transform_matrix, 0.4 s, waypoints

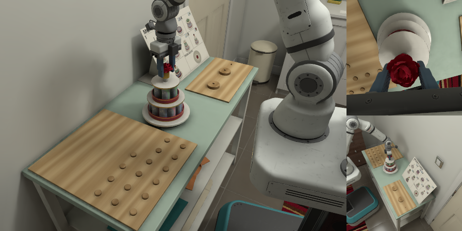R 540 -141 959, 0 0 -100, -42 -91 0, 46. Base. Camera 238 690 1447, 25 -75 -62, -95 -32 0
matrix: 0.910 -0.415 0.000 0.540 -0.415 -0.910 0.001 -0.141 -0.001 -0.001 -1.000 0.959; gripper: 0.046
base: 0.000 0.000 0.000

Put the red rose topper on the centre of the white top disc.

matrix: 0.231 -0.973 -0.001 0.544 -0.973 -0.231 0.000 -0.140 -0.001 0.001 -1.000 0.957; gripper: 0.041
